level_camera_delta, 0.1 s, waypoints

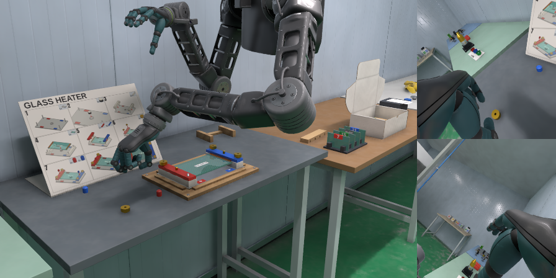R -189 97 1245, -32 70 -63, -30 -71 -63, 96, tips 15 -12 123, 21 106 124, 4 106 125, -13 107 122. L -207 442 1053, -1 100 0, 83 1 56, 20, tips 17 -23 107, 17 -71 108, 6 -44 74, -10 -40 66. Base. Camera 546, 0 31 95, 100 0 0

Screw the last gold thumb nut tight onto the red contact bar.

R500499500500501500500 L491521470500468499501t500500500i500500500m500500500r500500500 B500500500
